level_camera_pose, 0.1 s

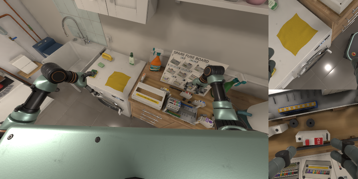R 460 637 346, 0 100 0, -84 0 54, 58, tips 0 -38 146, 12 37 147, -12 37 147. L -259 503 326, 33 88 34, 29 25 -92, 126, tips 0 75 145, 12 -74 147, -12 -74 147. Base. Camera 760, 0 87 49, 100 0 0
R615659336500600500416500554058t500500500i500500500m500500500 L435626331533588534529525408126t500500500i500500500m500500500 B500500500

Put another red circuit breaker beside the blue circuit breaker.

R615659336500600501416499554058 L435626332
